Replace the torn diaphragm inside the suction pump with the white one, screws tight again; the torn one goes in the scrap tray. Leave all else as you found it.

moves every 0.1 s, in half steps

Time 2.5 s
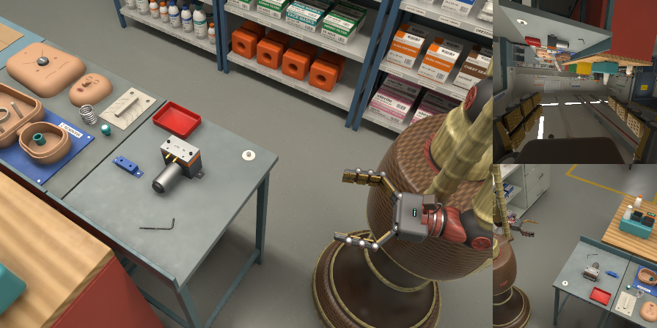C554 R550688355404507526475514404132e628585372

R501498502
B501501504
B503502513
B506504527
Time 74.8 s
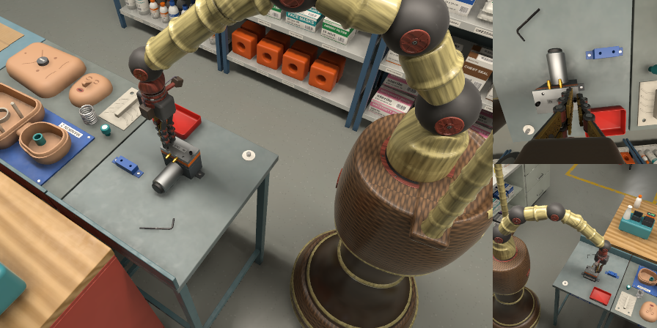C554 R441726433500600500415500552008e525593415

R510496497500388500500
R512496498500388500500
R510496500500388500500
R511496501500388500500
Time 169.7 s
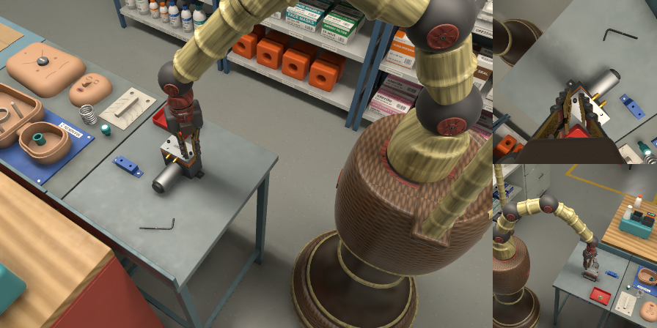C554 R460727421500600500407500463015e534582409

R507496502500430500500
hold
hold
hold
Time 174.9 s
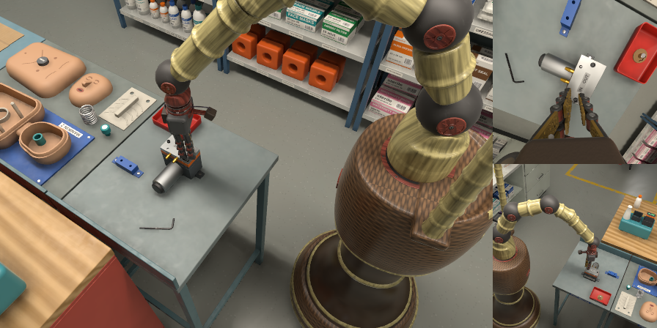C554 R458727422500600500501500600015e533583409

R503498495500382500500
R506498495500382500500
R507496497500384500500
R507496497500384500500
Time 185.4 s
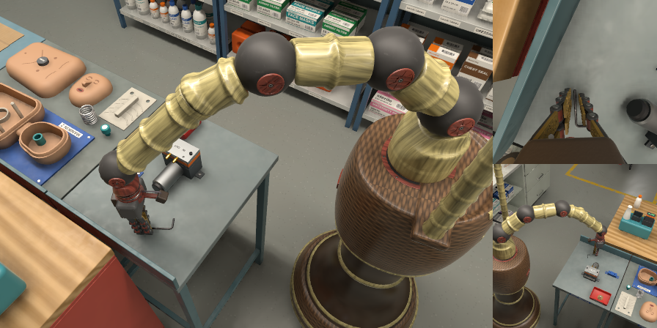C554 R429750374500600500504500600016e511614384

R504510502500500500492
hold
hold
R503510500500500500485
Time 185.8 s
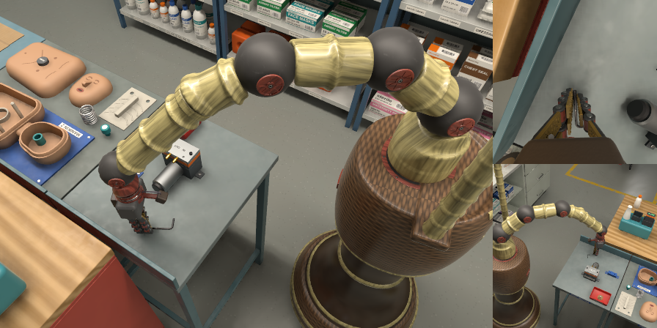C554 R429751374500600500504500600006e510614384

R504508502
hold
hold
hold
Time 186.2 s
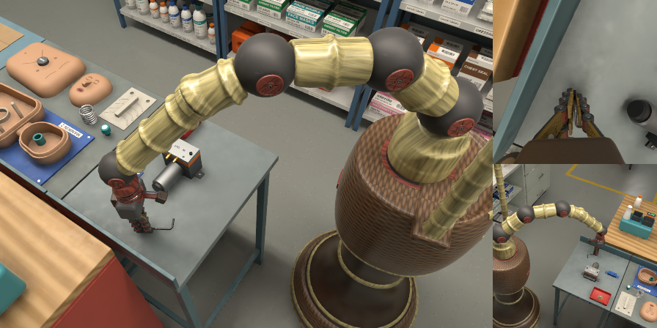C554 R429751374500600500504500600005e510615384

hold
R505500503
R505494503
R504488502
R506480501
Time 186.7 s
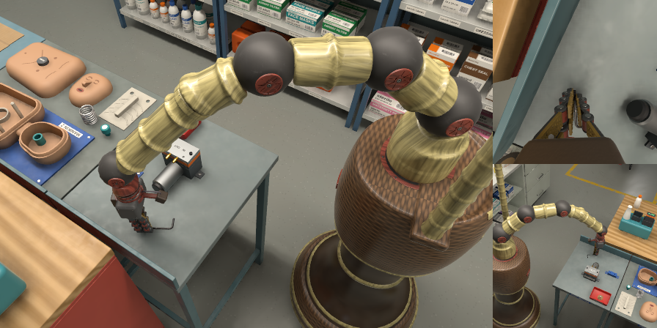C554 R429750375500600500504500600004e511614384

R506472501
R504472502
R503480500
hold
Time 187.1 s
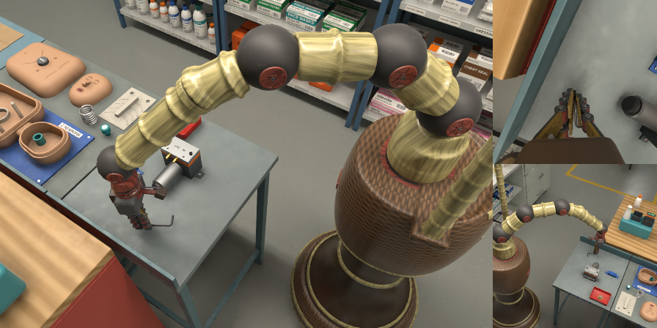C554 R429746375500600500504500600004e512610384

R503498500
hold
R504488502
R504448502
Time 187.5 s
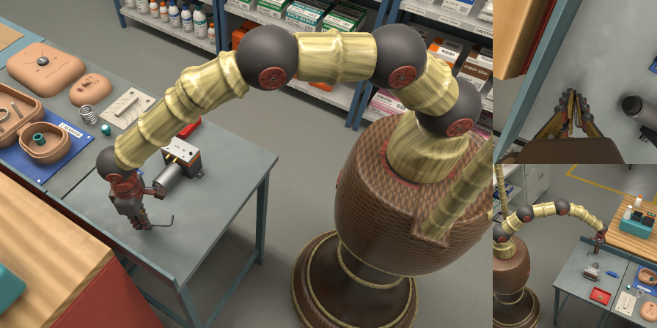C554 R429746374500600500504500600004e512610384

R503408507501502502500
R505398532501508502500
R509418562500516500500
R507444589499522498500
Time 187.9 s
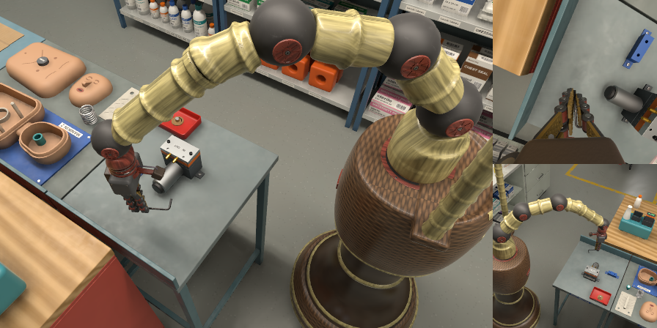C554 R430729379499600501509500600004e518598388

R506462603499526498500
R509474608500528500500
R509478608501528502500
R512484608502528499500
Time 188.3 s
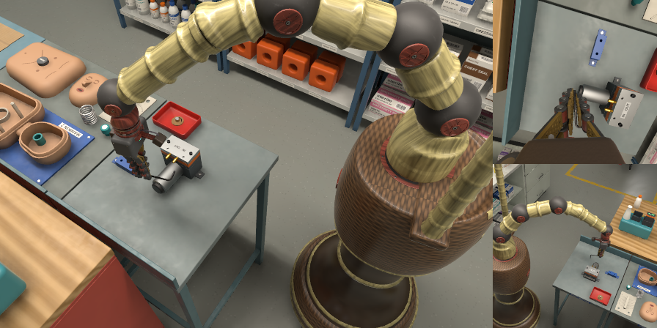C554 R430722404499600500530501595004e520594400

R512492611502528499500
R509496611500528500500
R509498608500526500500
R508500586501522502500
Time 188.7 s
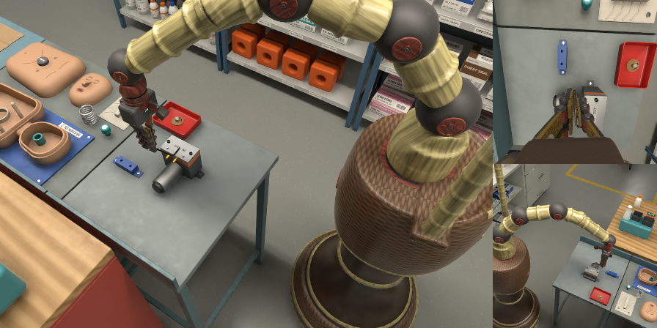C554 R432721428500600499549501587004e521595412

R508506561503514500500
R507514531503508500500
R503520510
R503518500
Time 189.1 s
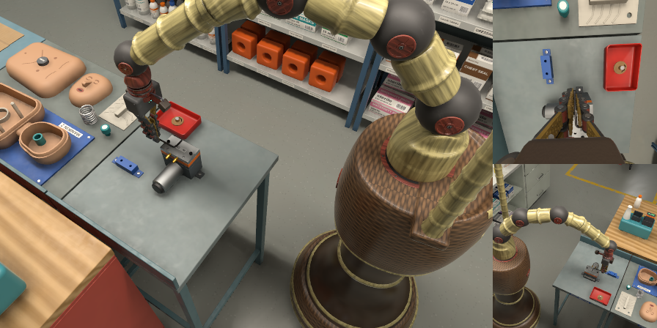C554 R432724436500600500556500583004e520598416

R503512500
hold
R503498500500500500510
hold
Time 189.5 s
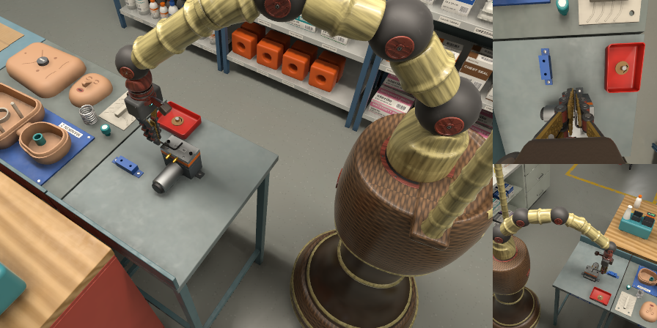C554 R432727436500600500556500583004e519599416

R503496500
hold
hold
hold
hold
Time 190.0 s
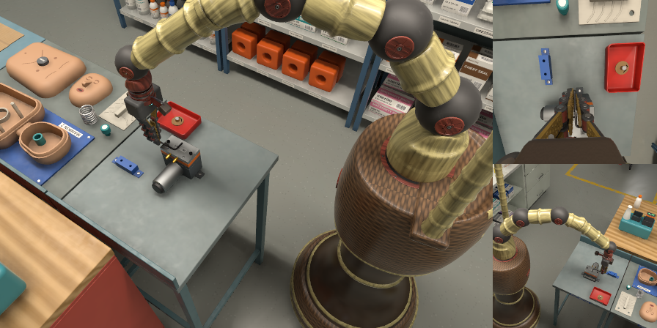C554 R432727436500600500556500583006e519599416

hold
hold
hold
hold
hold
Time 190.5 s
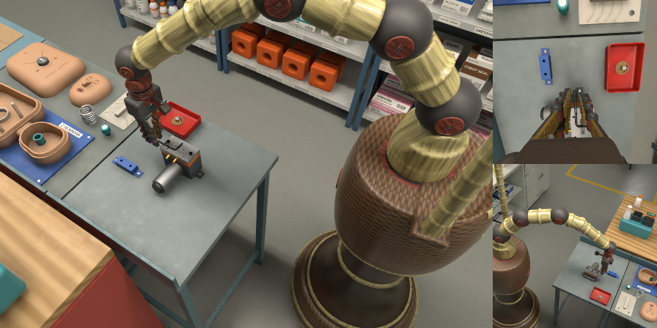C554 R432727436500600500556500583016e519599416

R502498499511500491500
R502500496523500484500
R502502493528500480500
R502502496531500481500
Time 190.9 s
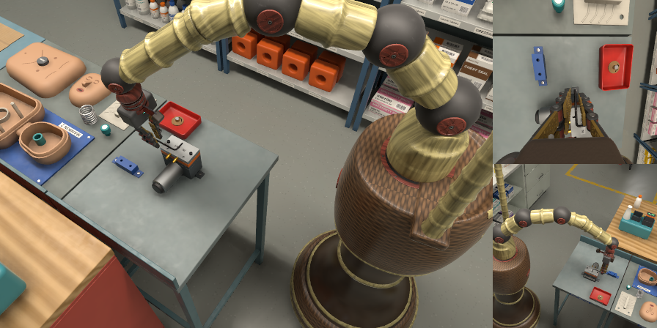C554 R432728435509599513555484582016e515603411

R502500499531500481500
R503502500529500479500
R503500500528500480500
R503502500527500483500
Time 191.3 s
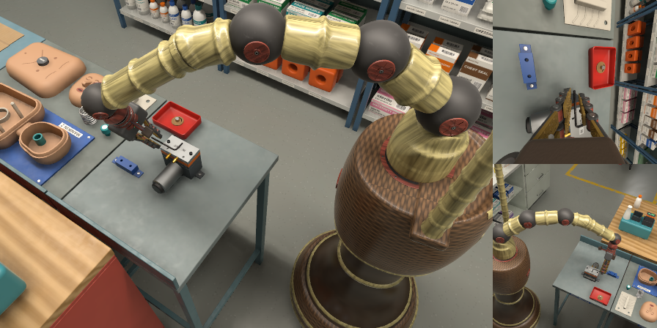C554 R432729435525590536550456575016e509613404

R502498499518500491500
R504498499507500497500
hold
R505496503500500500484
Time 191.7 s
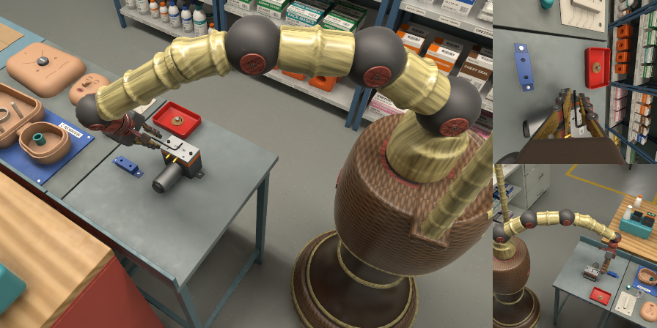C554 R432729435527587542548450572016e506617401

hold
hold
hold
hold
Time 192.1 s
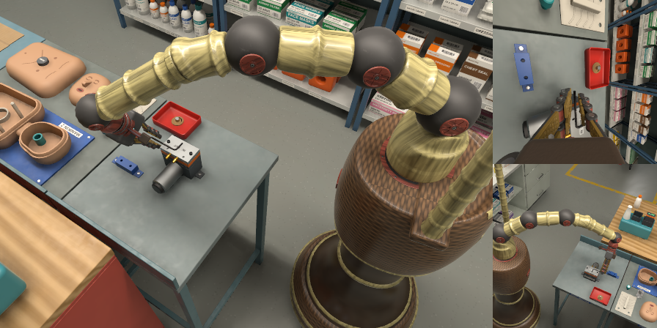C554 R431729435528587542548450572014e506618401

R504496499
hold
hold
hold
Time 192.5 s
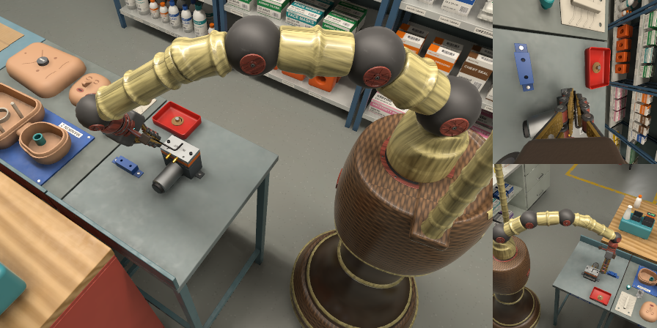C554 R432729434527587542548450572004e506618401

hold
hold
R504490502
R504482502
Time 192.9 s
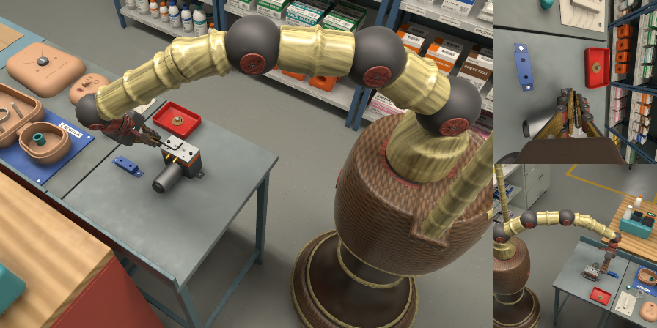C554 R432728435527587542548450572004e506617401

R504472502
R503466500
R503474500
R503488500
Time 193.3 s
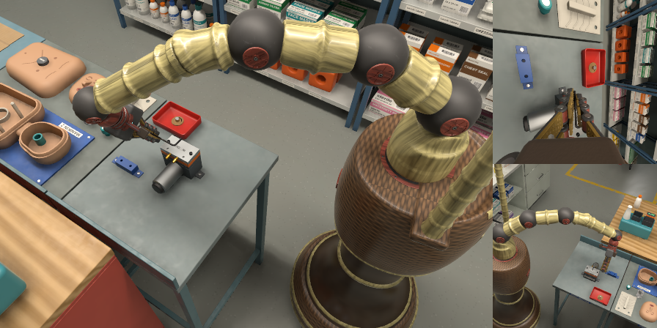C554 R432723434527587541548450572004e508614401

hold
hold
R500486503480498513500
R498476504460494527500
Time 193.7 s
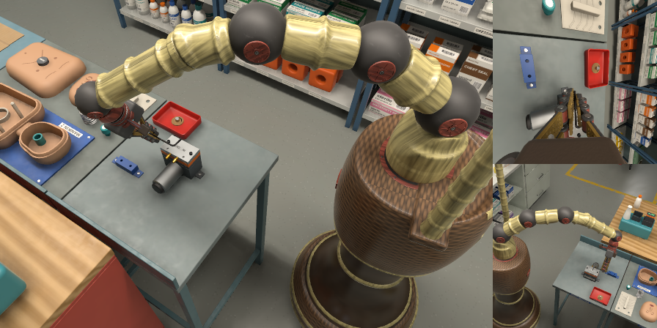C554 R431723435522592534550460577004e509611403

R499468508449492533500
R502474509448492531500
R496480508448494531500
R492484509448494531500
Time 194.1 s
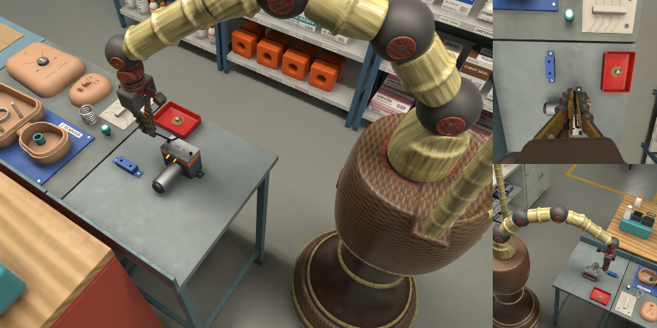C554 R430718436502600503551497586004e520596415

R494486512447494530500
R498484514447492530500
R500484516447492530500
R498486517447494530500
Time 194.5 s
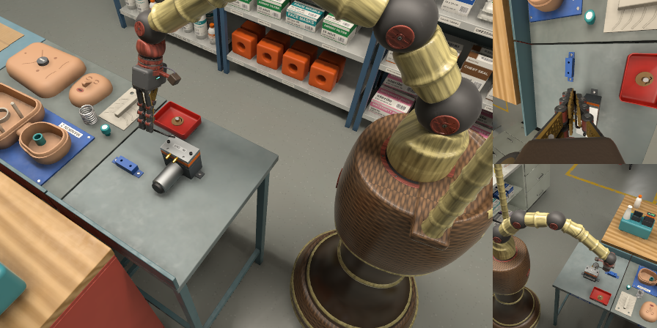C554 R429716439480590461541544580004e525596429

R497490518447494530500
R497494518447494527500
R497496515449494526500
R498498514455494523500
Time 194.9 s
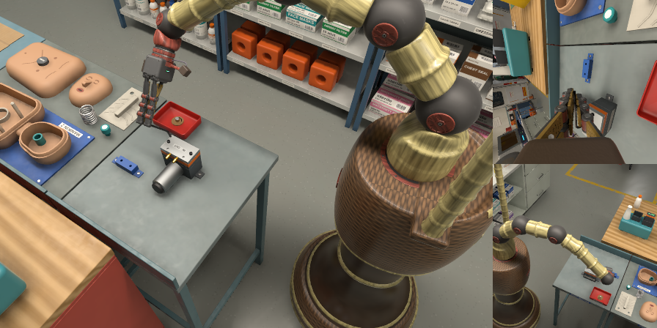C554 R428715442470568433529573562004e526608444

R499500511464496519500
R499502508474498513500
R498504504486498508500
R497506500
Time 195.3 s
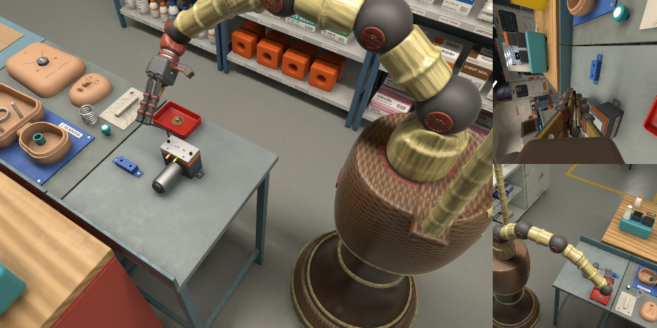C554 R427717444466550421519587546004e524620451

R499504498
hold
hold
hold
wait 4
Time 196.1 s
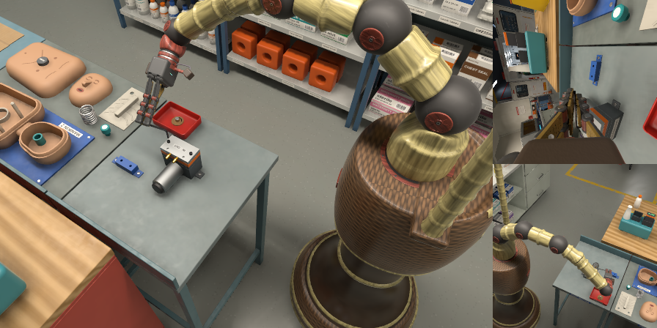C554 R426717444465550421519587546004e524622452

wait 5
R503502500
R501506502
R503508503
R503504503
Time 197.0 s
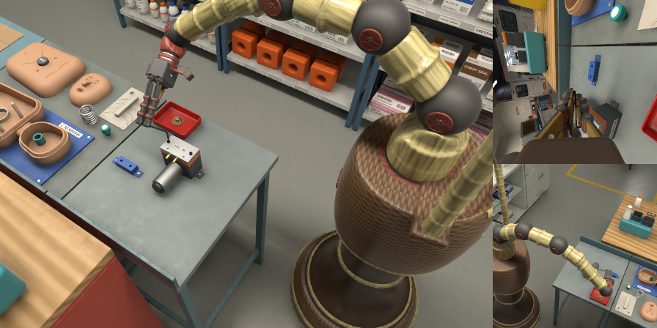C554 R426719444466550421519587546004e523623452

R502502499
R501500494
R501500494
R501500494
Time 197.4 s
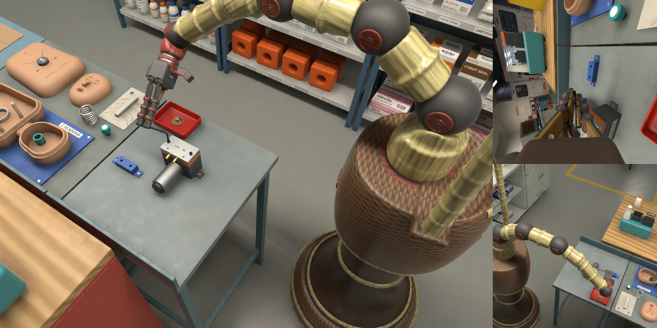C554 R426720444465550421519587546004e523624452

R501500494
R501500494
R501500494
R501502494500502500500
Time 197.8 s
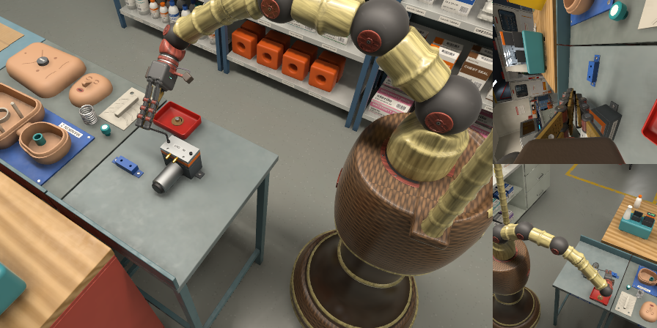C554 R425721443466550421519586546004e523624452

R499504493
R499504493500500500500
R498504491500494500500
R500502490500492503500
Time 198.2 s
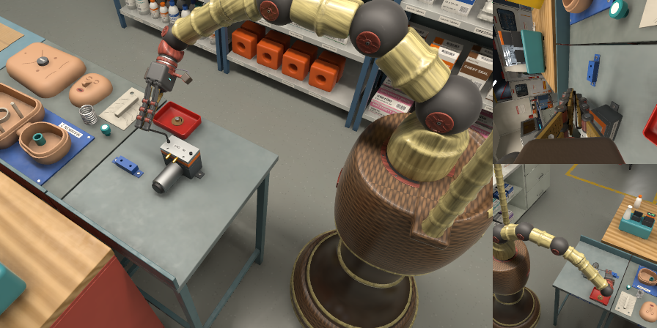C554 R425721443468550420520586546004e522626451

R504502499500506503500
R509502508501518502500
R508500507503510503500
R504498499501494502500
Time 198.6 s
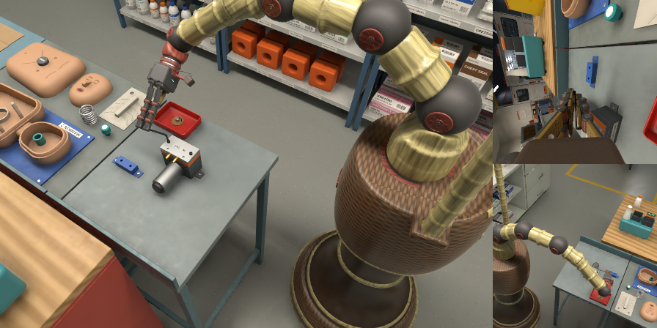C554 R425722443462550422521587545004e523623451

hold
hold
R503498497501500502500
hold
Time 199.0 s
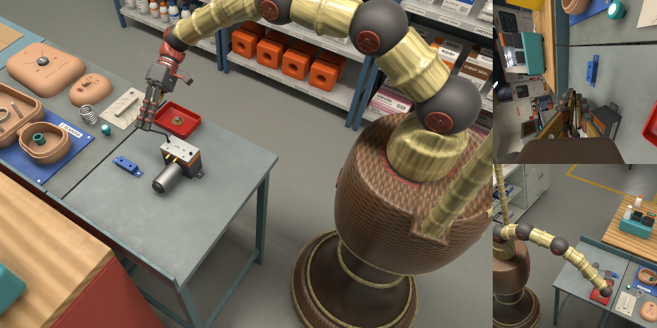C554 R425722443465550420520587545004e522625452

hold
hold
R507500505500512500500
R514498512501526502500
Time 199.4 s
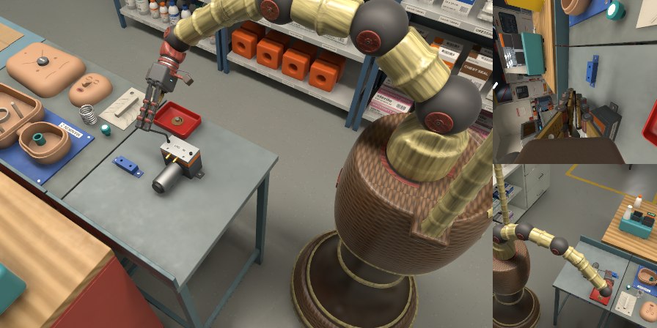C554 R425722444463550421522587545004e523624452

R517498515501530502500
R518496513501530502500
R517500512500528497500
R519500511500528497500
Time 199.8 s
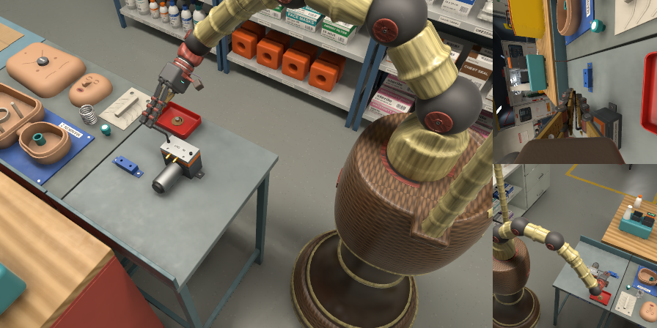C554 R428722447445549433530587539004e530614450

R518498509500528497500
R520498509499530498500
R522498508499530498500
R521500507497528497500
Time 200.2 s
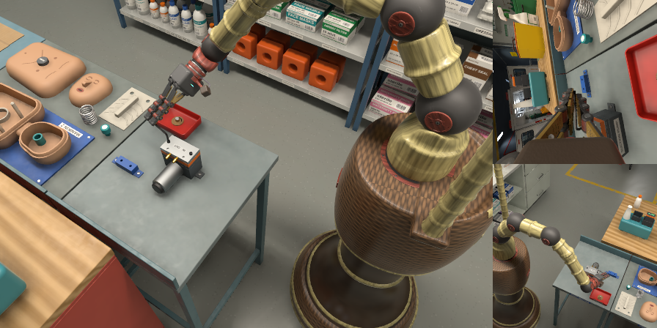C554 R431722450431549447538587532004e535606447

R522498505499528496500
R524500504497528497500
R525498503497530497500
R524498501497528497500
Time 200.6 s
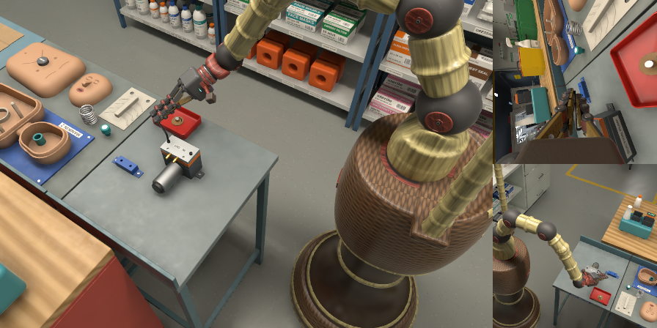C554 R435722452421549464544587523004e540601443

R526498500497528497500
R524500498495526497500
R519500498495516497500
hold
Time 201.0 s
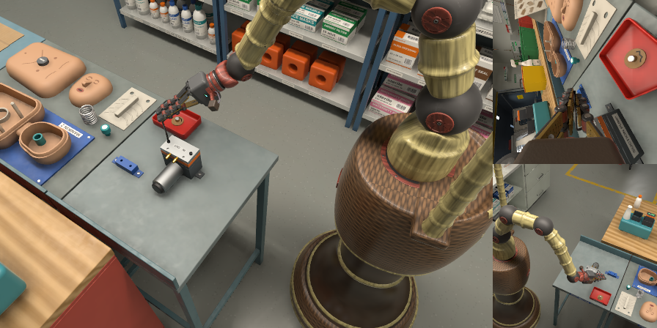C554 R438722453416549480547587515004e544597437

hold
hold
hold
R505498493497494497500
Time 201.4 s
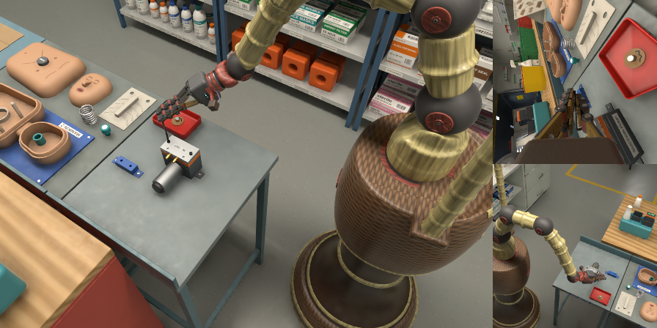C554 R438722453416550479548587514004e544597438

R499498493497486497500
R497500493496482498500
R495500491497482500500
hold
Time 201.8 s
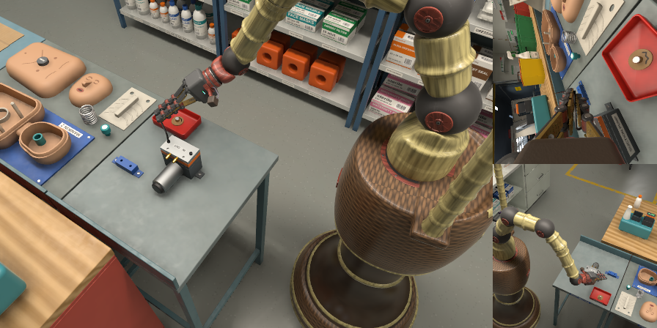C554 R437722452419550471547586518004e542599441

hold
R504498492500498500500
R504498492
hold
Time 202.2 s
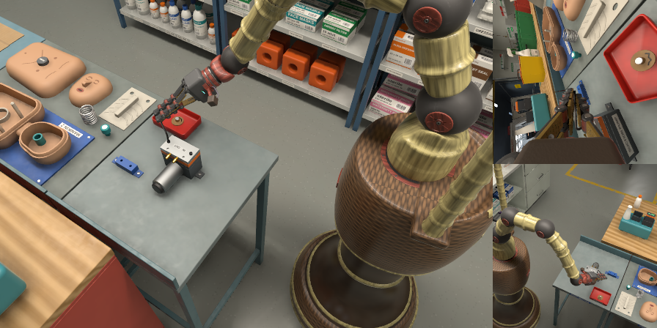C554 R436722452419550469546586520004e542599441

hold
hold
R503498495
R502498496
R502496496
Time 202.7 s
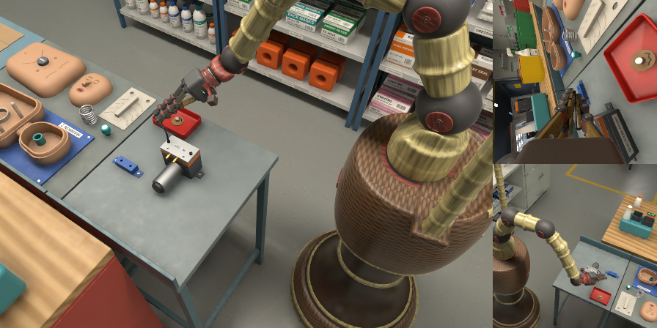C554 R436722452419550469546586520004e542599441

R503492497
R503488497
R503486497
R503484497
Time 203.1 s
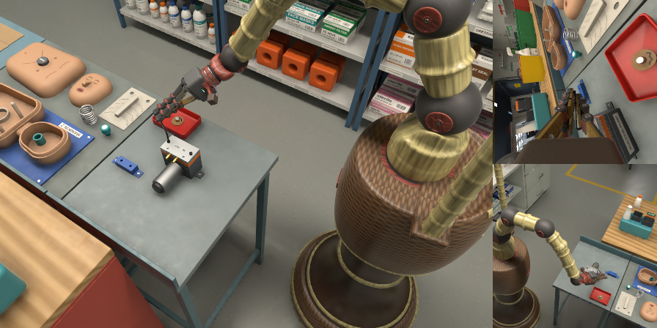C554 R437721452420550468546586520004e542598441

R502486499
R500488500
R500488500
R502488499
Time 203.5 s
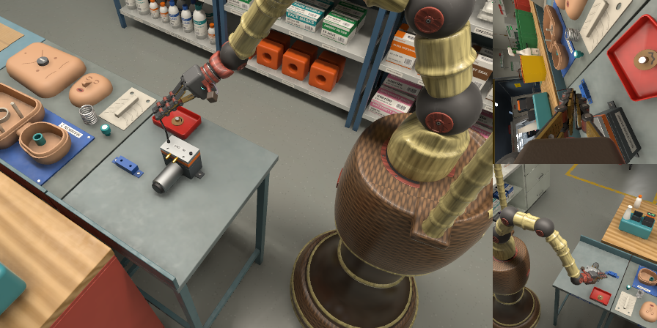C554 R436719452420550468546586520004e543597441

hold
hold
hold
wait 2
R505492481500476500500
